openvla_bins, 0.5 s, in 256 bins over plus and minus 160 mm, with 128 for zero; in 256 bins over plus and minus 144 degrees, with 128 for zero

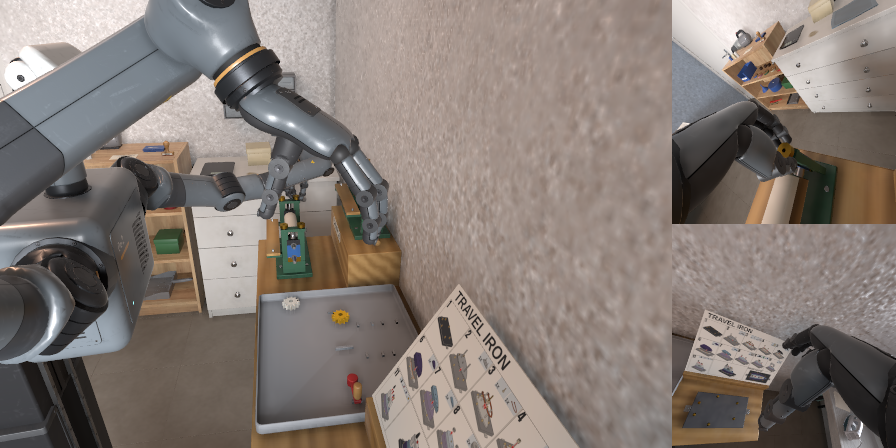R -18 -11 445, -1 90 44, 98 10 -18, 96, tips 17 -13 122, 29 106 123, 6 107 125, -18 107 121. L -144 -105 1529, 0 90 44, 79 27 -56, 21, tips 17 -27 124, 25 -65 125, 6 -65 125, -13 -40 67. Base. Camera 775, 1 -90 -44

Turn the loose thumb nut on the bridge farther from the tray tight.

128 128 128 128 128 128 255 128 128 128 128 128 128 128 128 128 128 128 128 128 128 128 128 130 129 6 129 110 122 127 136 126 128 137 125 128 128 126 128 128 128
